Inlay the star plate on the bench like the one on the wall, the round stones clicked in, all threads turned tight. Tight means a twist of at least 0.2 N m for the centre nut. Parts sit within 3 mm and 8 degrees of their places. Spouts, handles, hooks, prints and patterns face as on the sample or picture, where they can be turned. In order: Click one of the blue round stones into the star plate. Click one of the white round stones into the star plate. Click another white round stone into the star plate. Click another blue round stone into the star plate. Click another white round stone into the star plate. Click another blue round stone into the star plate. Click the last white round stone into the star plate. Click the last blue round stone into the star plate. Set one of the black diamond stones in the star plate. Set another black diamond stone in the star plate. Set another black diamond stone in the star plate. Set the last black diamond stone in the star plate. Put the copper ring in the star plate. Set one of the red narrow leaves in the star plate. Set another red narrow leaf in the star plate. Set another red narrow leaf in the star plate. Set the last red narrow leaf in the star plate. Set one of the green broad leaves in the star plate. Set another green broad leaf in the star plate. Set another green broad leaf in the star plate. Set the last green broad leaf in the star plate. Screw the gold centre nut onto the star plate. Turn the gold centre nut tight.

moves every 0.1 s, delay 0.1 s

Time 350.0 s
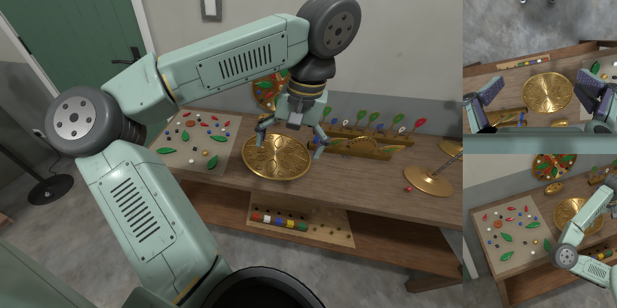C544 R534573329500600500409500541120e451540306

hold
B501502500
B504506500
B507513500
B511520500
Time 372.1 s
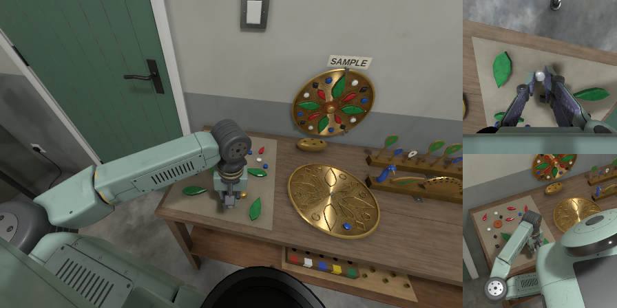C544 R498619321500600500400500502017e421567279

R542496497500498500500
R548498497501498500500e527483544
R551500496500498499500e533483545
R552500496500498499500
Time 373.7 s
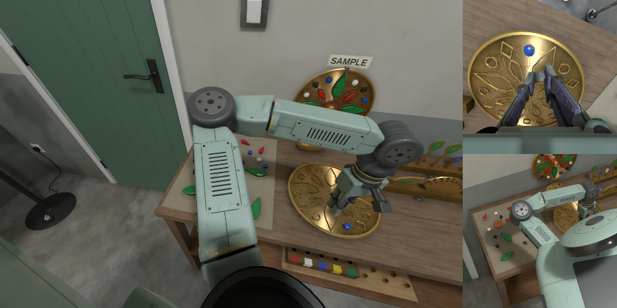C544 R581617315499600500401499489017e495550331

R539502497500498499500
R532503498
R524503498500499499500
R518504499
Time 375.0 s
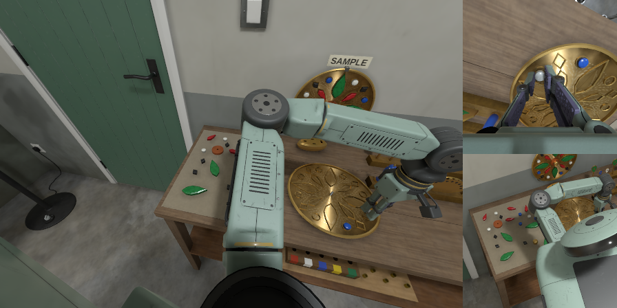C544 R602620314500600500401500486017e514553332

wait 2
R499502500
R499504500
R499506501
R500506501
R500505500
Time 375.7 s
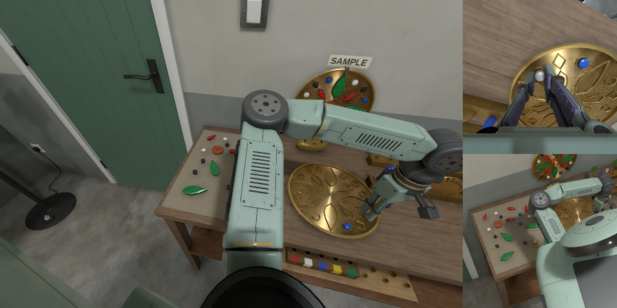C544 R602622314500600500401500486017e514554332

R500504499
R500504499
R500505500
R500506500
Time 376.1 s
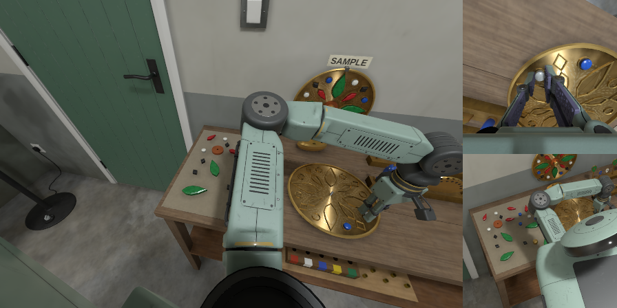C544 R602624314500600500401500486017e514554333

R500507500
R500509500
R500511500500500500500
hold
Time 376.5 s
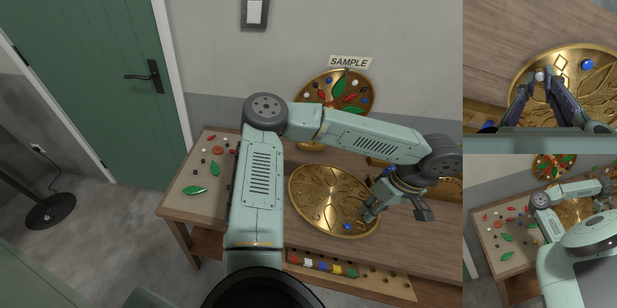C544 R602624314500600500401500486016e514555333

hold
R500507500
R500504500
R500501500
R500499500
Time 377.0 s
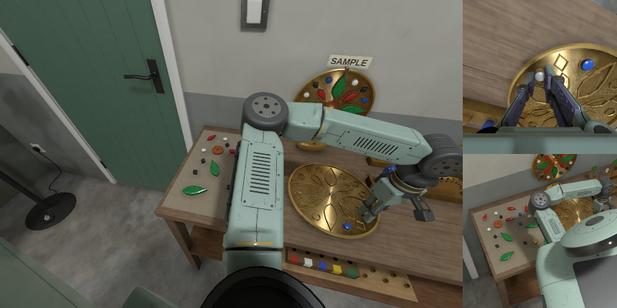C544 R602624314500600500401500486016e514555333

R500498500
hold
hold
R500500500
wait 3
R500500500500500500510
R500500500500500500507
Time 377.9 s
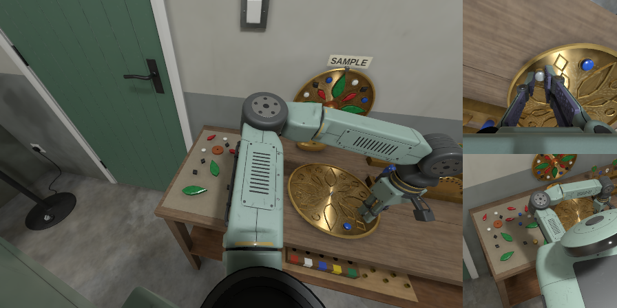C544 R602624314500600500401500486018e514554333

hold
hold
R500499500
R500497500
R500494500
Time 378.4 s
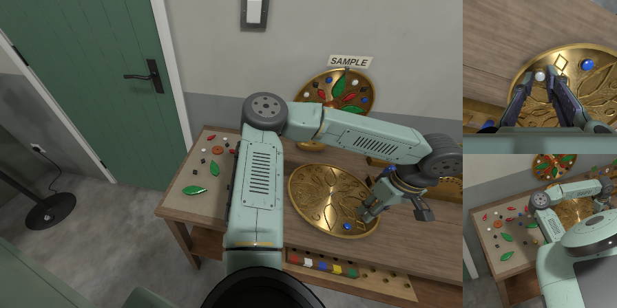C544 R602624314500600500401500486024e514554333

R500492500
R498492501
R493492505
R487492511500499500507
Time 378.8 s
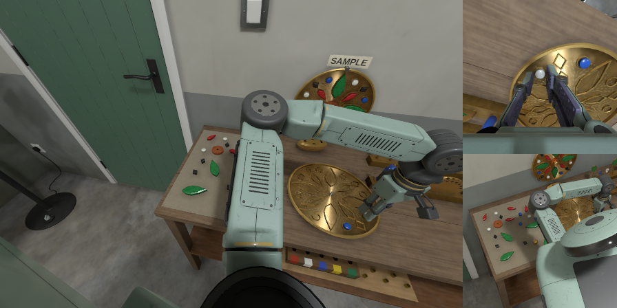C544 R601621315500600500401500486024e512553332

R479494518
R472496523
R466498528
R462499532500499500500
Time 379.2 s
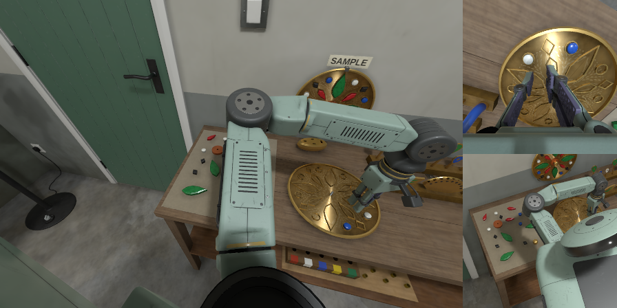C544 R592618323500600500401500485024e499552332

R461500533
R460500533
R460500533500499501500
R460500533
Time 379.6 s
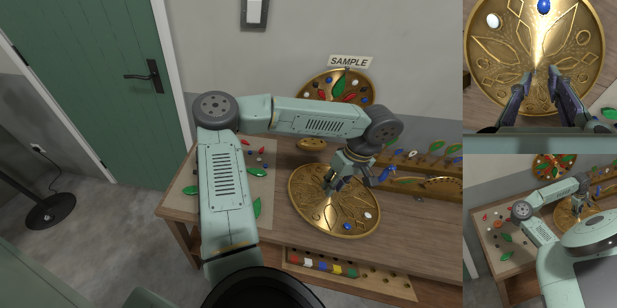C544 R577618334501600500401501484031e486553331

R461501533500499500500
R461500533500499500500
R461500532
R460500533501499501500
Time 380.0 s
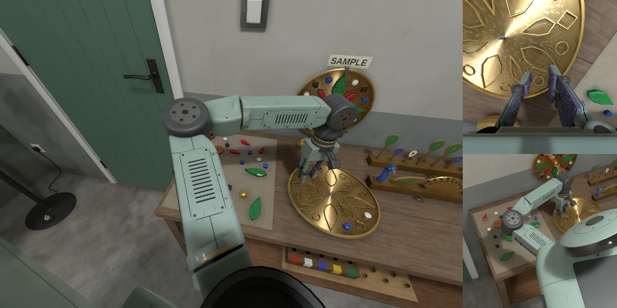C544 R558618350501600499402501483031e469556326

R461501532
R461500533500499500500
R461500533500499500500
R460500533
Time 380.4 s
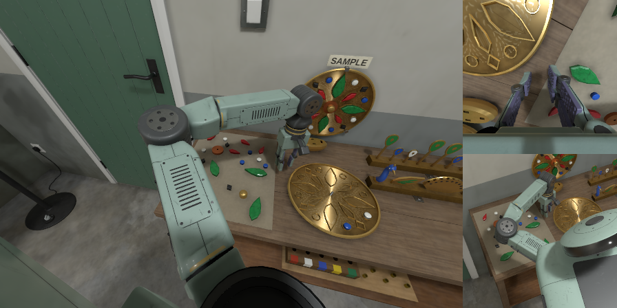C544 R542618364501600499402501481031e460558322

R460500533501499501500
R461500532
R460500533500498500500
R461500532
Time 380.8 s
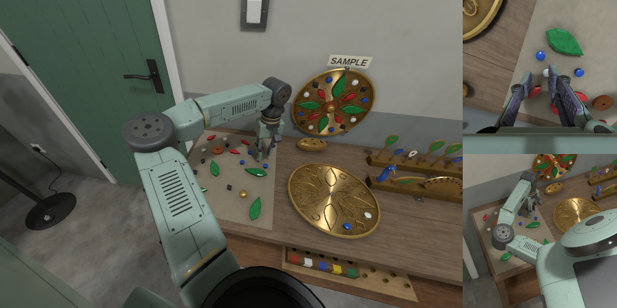C544 R527618376500600500402500480031e456559320

R460500533
R461500533501499501500
R460501533
R463501531
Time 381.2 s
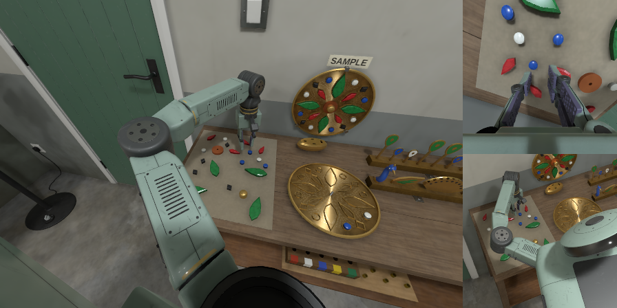C544 R510618390501600500402500478031e454561319

R466501529501499500500
R471501525
R476502520
R482502515
